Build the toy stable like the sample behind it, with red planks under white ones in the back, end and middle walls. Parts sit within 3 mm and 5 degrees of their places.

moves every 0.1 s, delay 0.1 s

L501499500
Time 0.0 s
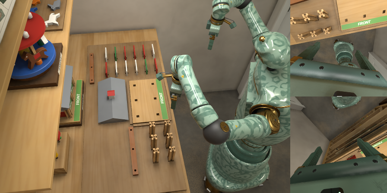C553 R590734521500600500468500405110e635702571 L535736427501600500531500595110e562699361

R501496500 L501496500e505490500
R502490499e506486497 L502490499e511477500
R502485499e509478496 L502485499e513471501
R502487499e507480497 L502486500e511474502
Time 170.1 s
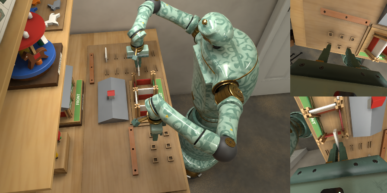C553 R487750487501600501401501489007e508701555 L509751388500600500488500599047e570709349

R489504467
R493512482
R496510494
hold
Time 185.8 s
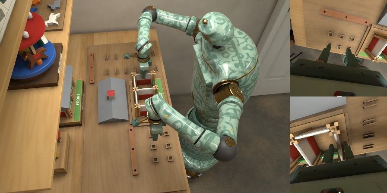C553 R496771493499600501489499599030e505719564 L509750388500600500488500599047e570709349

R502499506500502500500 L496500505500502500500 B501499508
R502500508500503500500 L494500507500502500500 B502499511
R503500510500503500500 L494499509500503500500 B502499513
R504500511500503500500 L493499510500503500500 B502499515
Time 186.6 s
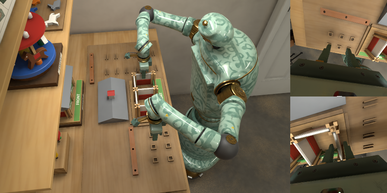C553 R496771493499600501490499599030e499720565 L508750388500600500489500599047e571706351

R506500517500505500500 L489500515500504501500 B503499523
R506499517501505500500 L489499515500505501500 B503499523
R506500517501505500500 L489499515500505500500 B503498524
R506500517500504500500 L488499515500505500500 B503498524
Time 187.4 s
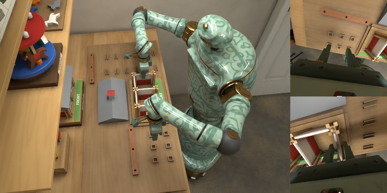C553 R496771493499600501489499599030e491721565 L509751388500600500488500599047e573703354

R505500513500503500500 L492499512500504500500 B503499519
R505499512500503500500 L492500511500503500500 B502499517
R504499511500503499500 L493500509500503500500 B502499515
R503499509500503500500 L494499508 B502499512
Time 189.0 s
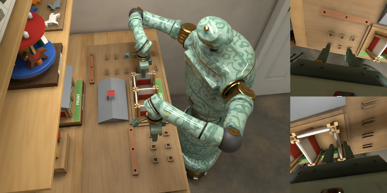C553 R496766494499600501489499599030e487719564 L508752388500600500494500600051e573704355

R497465528 L490512501500517500500
R496470540 L489513502500519500500
R496478548 L489513501500519500500
R496484551500500499500 L489514501500519500500
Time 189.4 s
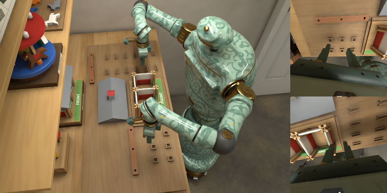C553 R494754509499600500489500599030e496715579 L503758388501600500521500598051e568709356

R496486552 L488514501499519500500
R495487553 L488514501499519500500
R495488553 L489513501500519501500
R495492552 L489513501500519501500
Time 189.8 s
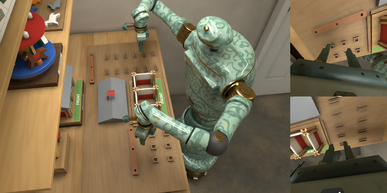C553 R492748531499600499489501599030e512720595 L498764389500600500548500588051e563715357

R496497549 L489513501500519500500
R497505536 L489513501500519500500
R498511522 L490513501500519500500
R499509510 L491512500500519500500
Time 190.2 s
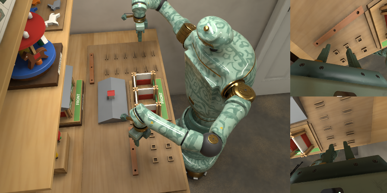C553 R490750546500600499489501599030e523727602 L493769389500600500571500571051e559721359

L491512500500519500500
L492511501500519500500
L493511501499519500500
L493509501499519501500
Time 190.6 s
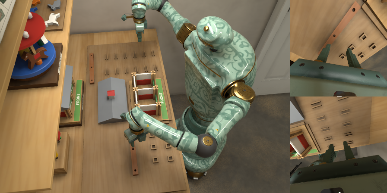C553 R490751547500600500489500599030e523727602 L489774389501600500588499548051e556727361

L493510500500519501500
L490516501500519500500
L488521501500518500500
L491519501500514500500
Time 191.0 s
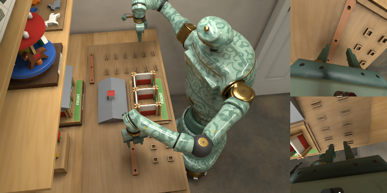C553 R490751547500600500489500599030e523727602 L485781390500600500598500522051e553733364

L496514500500509500500
L499507500
L500502500500501500500
hold
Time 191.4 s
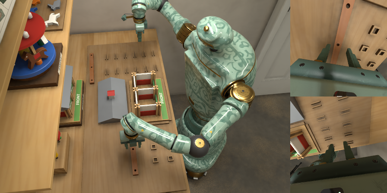C553 R490750547500600500489500599030e523727602 L484785390500600500599500513051e552736365

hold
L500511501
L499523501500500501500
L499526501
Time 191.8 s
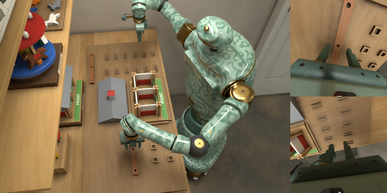C553 R490751547500600500489500599030e523727602 L483790390500600500599500513051e552739366

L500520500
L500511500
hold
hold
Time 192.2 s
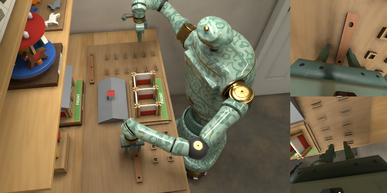C553 R490751547500600500489500599030e523727602 L483796390500600500599500513051e553743366

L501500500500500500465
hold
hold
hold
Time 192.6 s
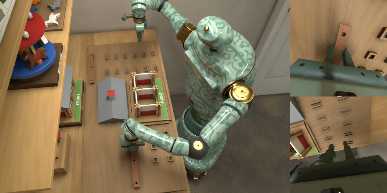C553 R490751547500600500489500599030e523727602 L483796390500600500599500513025e553743366

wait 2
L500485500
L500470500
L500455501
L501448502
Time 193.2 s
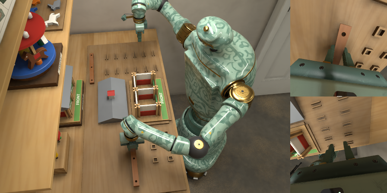C553 R490751547500600500489500599030e523727602 L483785390499600500599500513025e552736366

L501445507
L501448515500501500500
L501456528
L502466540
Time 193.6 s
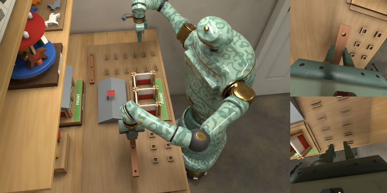C553 R490751547500600500489500599030e523727602 L484763396499600500599501512025e550722368

L502479549
L502489553
L502495555
L502497555
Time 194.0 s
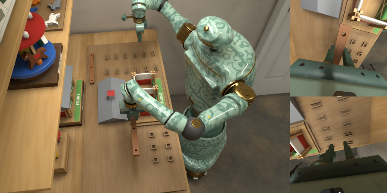C553 R490751547500600500489500599030e523727602 L484758418500600500599500513025e543715377

L503497556
L503497556e483497532
L503497556e484496535
L502498555501501500500
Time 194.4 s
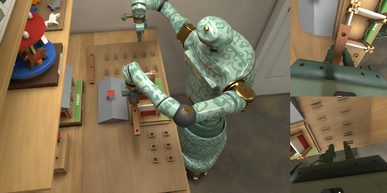C553 R490751547500600500489500599030e523727602 L485757442500600500599500512025e536713391

L502499553
L503503550
L502508537
L501511522
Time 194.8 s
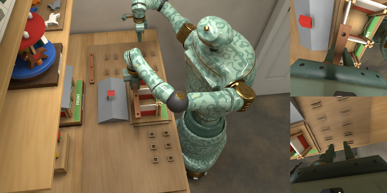C553 R490751547500600500489500599030e523727602 L486758462500600500599500512025e532712406

L501508509
hold
hold
hold
L499499510
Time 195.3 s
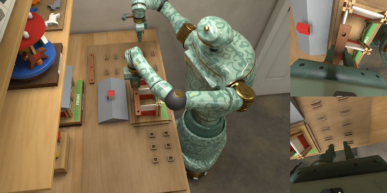C553 R490751547500600500489500599030e523727602 L486760465500600500599500512025e531713407

L498498520
L497498526
L497499527
L497500524500499501500
